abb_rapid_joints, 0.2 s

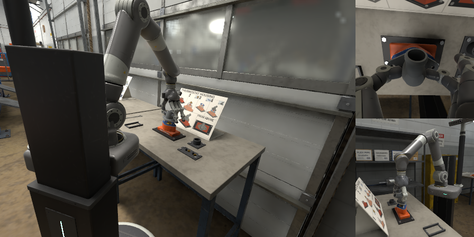R joints 24 14 12 113 -23 63 95, 514 -116 124, -1 -3 -100, -50 -87 4, 42, tips 0 -36 160, 30 94 177, 0 30 159, -30 94 176. Torso joints 716. Base. Camera -426 -398 435, 92 22 -31, 26 -96 8
MoveAbsJ [24.2,14.5,12.5,113.0,-23.2,62.5,94.9], vmax, fine, tool0;
g_MoveTo 42.0;
Set_thumb [0.0,-35.6,159.6];
Set_index [30.3,94.0,176.7];
Set_middle [0.0,29.7,159.3];
Set_ring [-30.3,94.2,175.9];
Set_torso [715.6];
Set_base [0.0,0.0,0.0];

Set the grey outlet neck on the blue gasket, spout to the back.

MoveAbsJ [24.1,15.0,12.4,113.0,-23.1,61.7,95.2], vmax, fine, tool0;
g_MoveTo 27.0;
Set_thumb [0.0,-23.1,154.1];
Set_index [30.3,94.0,176.8];
Set_middle [0.0,10.9,152.1];
Set_ring [-30.3,94.3,175.8];
